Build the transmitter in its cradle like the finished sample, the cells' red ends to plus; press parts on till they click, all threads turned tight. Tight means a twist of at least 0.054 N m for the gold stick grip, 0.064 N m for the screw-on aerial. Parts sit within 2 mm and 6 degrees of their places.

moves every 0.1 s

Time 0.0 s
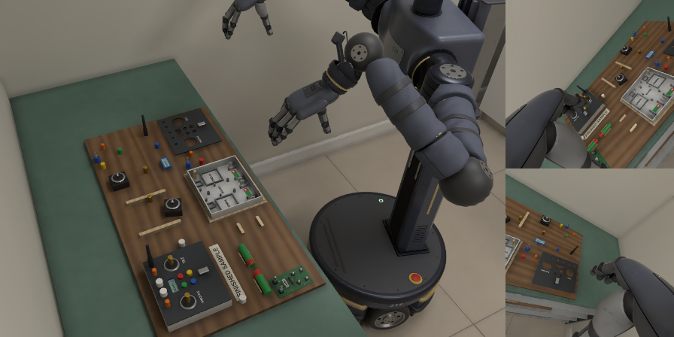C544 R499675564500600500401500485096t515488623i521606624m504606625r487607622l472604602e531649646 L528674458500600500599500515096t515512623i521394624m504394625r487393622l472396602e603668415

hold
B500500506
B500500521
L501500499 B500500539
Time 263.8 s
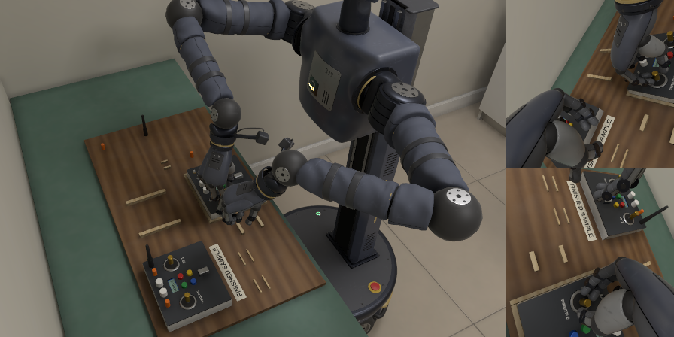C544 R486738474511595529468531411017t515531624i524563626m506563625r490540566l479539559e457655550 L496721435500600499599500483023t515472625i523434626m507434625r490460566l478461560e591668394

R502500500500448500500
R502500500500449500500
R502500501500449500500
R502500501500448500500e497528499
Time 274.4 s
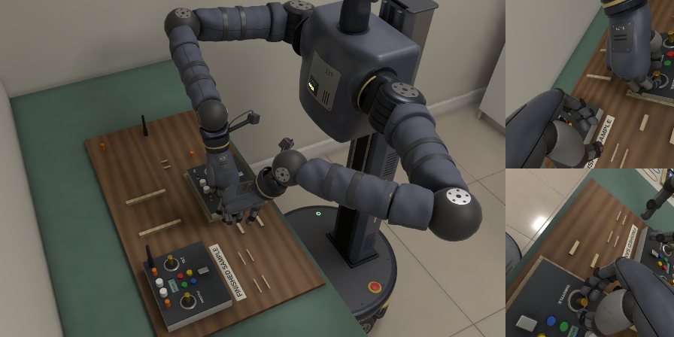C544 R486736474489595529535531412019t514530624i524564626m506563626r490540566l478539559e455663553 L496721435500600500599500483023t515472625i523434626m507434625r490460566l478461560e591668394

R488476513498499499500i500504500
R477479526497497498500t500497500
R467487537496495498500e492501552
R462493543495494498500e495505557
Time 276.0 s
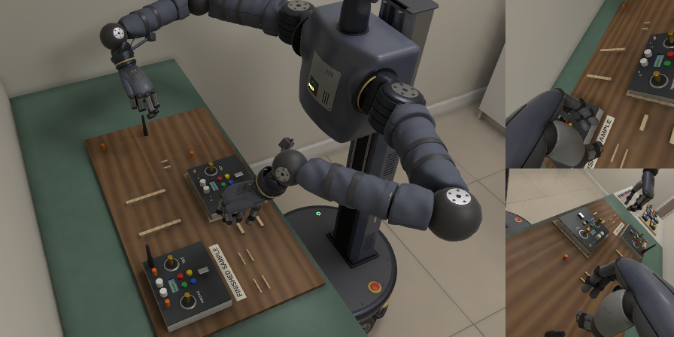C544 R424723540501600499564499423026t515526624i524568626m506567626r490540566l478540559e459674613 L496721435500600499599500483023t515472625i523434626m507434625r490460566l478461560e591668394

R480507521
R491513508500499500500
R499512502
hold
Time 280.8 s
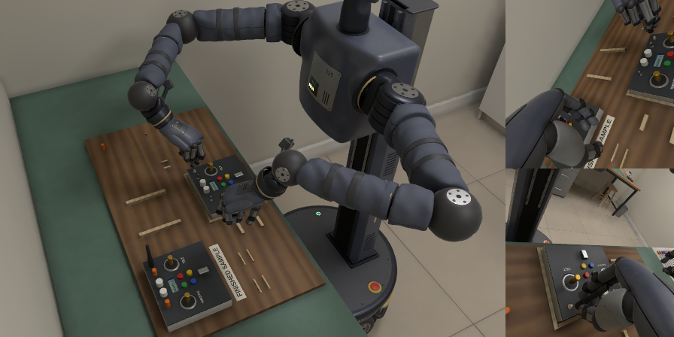C544 R461733497504600499595496469003t514536624i525556627m506554625r490542557l478542552e451678578 L496721435500600499599500483023t515472625i523434626m507434625r490460566l478461560e591668394

R500513501503500493500
R500514500502500495500
R500511500501500498500
hold
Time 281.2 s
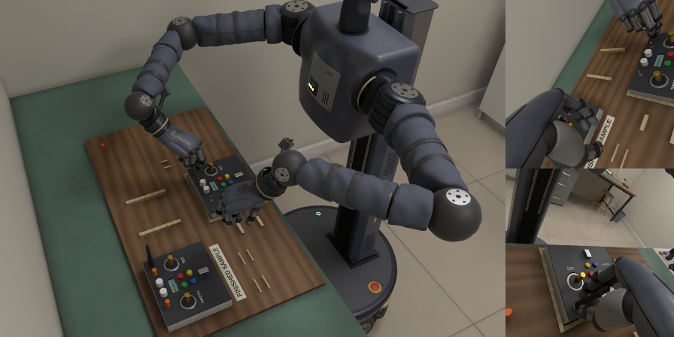C544 R461738498510599502595491469003t514536624i525556627m506553625r490542557l478542552e451682575 L496721435500600499599500483023t515472625i523434626m507434625r490460566l478461560e591668394

R500502500
R500501500t504510497i498491496r500501499
Rt504508498i498492497
R500501500500504500500t504510497i497491496m500498499
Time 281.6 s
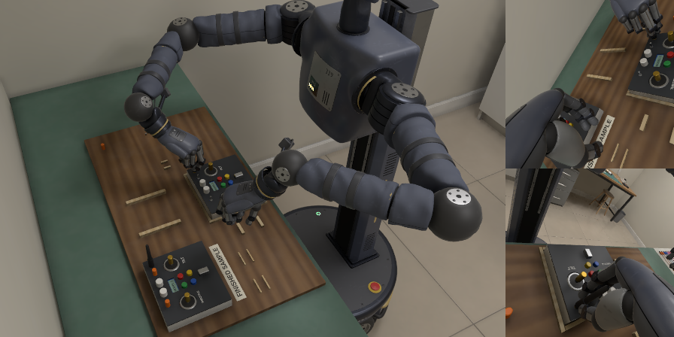C544 R461738498510599502594491468003t515536624i525556626m506553624r490543556l478542552e451682575 L496721435500600499599500483023t515472625i523434626m507434625r490460566l478461560e591668394

R500501501500522500500t503508498i497492497m500499499e500497523
R500501501500540500500t503510498i497491497
R500501502500549500500t503511497m500499500l500500499
R500501502499550500500t503513496i498490496e508489548
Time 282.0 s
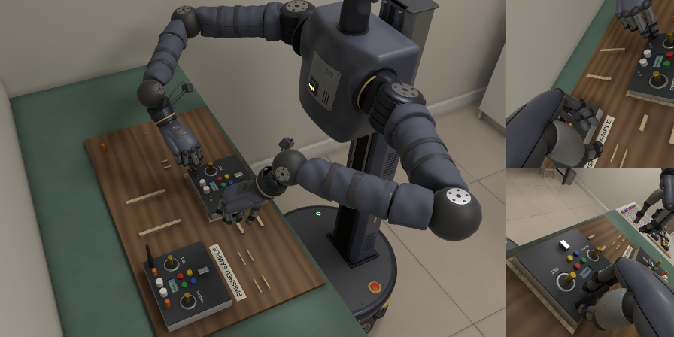C544 R461738498509599497561492421003t514537625i524556626m506553624r490543556l478542551e452681590 L496721436500600499599500483023t515472625i523434626m507434625r490460566l478461560e591668394

R500501500499544500500t504512496m500498499e507479535
R500501500499536500500e504467518 Le501497500
R500501499500531500500e503453506
R500501500500527500500e503452497
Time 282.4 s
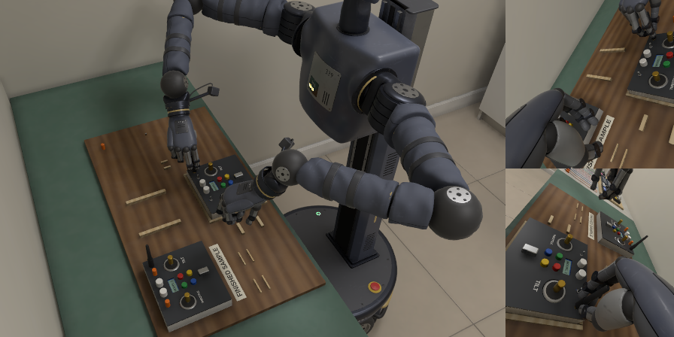C544 R461738498506600493518491402002t514536624i525555626m506552624r490543556l478542551e454667600 L496721436500600499599500483023t515472625i523434626m507434625r490460566l478461560e591668394

R500501499499522500500e503459490
R501501500499518500500
R501501500500517499500e501494499
R501501499500518499500
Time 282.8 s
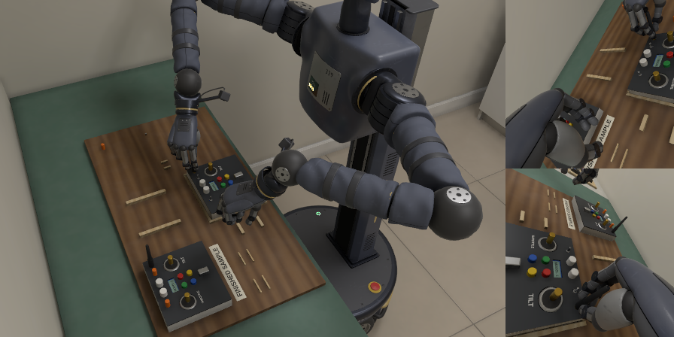C544 R461738498504599490485491402002t514536624i525555626m506552624r490543556l478542551e455656598 L496721435500600500599500483023t515472625i523434626m507434625r490460566l478461560e591667394

R501501499500519500500
R501501500501526500500
R501501499501536500500e495529492
R501501499500544501500
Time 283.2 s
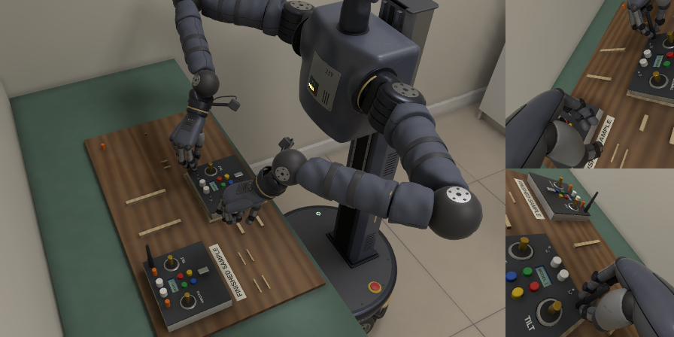C544 R462738499500600490444492418002t514537624i525555626m506552624r490543556l478542551e454666599 L496721435500600499599500483023t515472625i523434626m507434625r490460566l478461560e591667394

R501501499499549501500e490520463
R501501498499551501500
R501501498500552501500e494516438
R501501498501552500500e499514436
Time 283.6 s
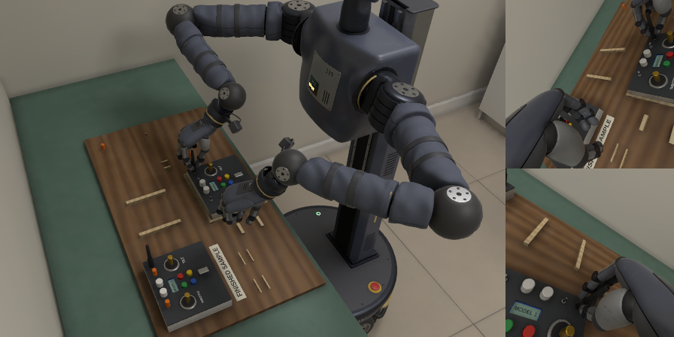C544 R462738499493599492403491479002t514537624i525555626m506552624r490543556l478542551e451674579 L496721436500600499599500483023t515472625i523434626m507434625r490460566l478461560e591667394

R501501497501552500500t506512496m500499500e503502437
R500501498501542500500e505490448
R500500498501522501500
hold
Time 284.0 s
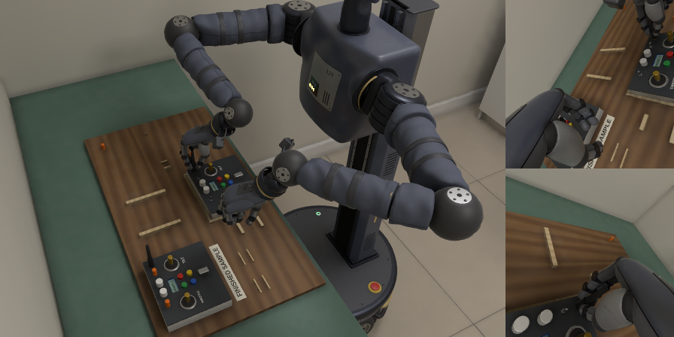C544 R462738498490599498404491526002t514537624i525555626m506553624r490543556l478542551e452673560 L496721435500600499599500483023t515472625i523434626m507434625r490460566l478461560e591667394

hold
hold
Rt504507498i498495498m500499500
Rt500501500i500499500m499500500
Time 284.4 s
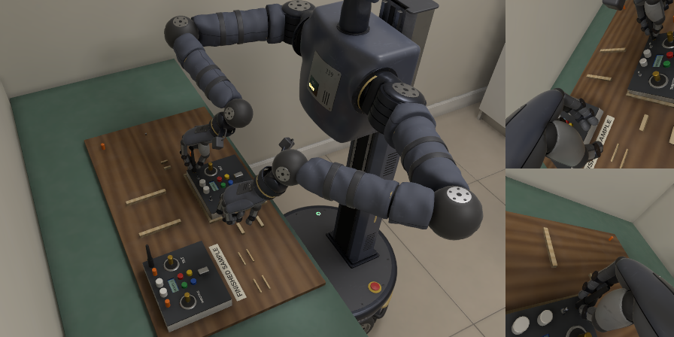C544 R462738498490599498404491526003t514536624i524556626m506553624r490543556l478542551e452673560 L496721435500600499599500483023t515472625i523434626m507434625r490460566l478461560e591667394

Rt500499500i500501500m500502500
R499501499t500497500i500502500m500503500
Rt501496499i500504499m501505500
Rt501495500i500507500m501508501r500499502l500499501
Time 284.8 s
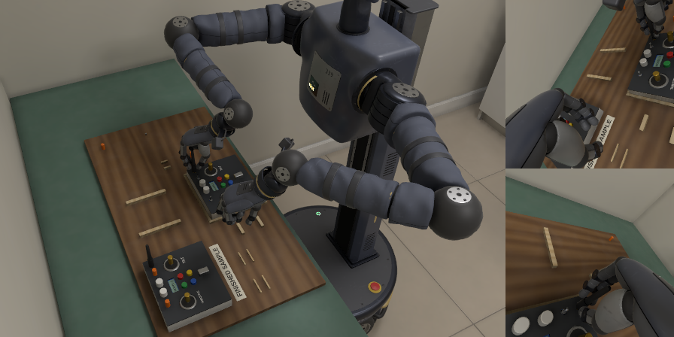C544 R462739498490599497404491526009t513533624i525559625m506556624r490543556l478542551e452673559 L496721435500600499599500483023t515472625i523434626m507434625r490460566l478461560e591667394

Rt501496500m501509501r500499504l500499504
Rt501499500i499503500m500506501l501498506
Rm500502501r500499506l500500504
Rl500500502
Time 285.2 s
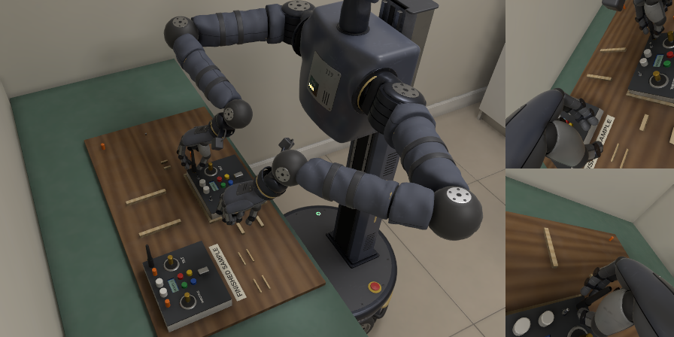C544 R462739498490599498404491526017t514531624i524563625m506563625r490541562l478540556e452673559 L496721435500600499599500483023t515472625i523434626m507434625r490460566l478461560e591667394

R500499500500490499500r500499505l500500502e499489507
R499499501500470497500t501500501r500499503e496477528
R498498502501454496500r500500502
R499498502501448496500l501500501e498482558
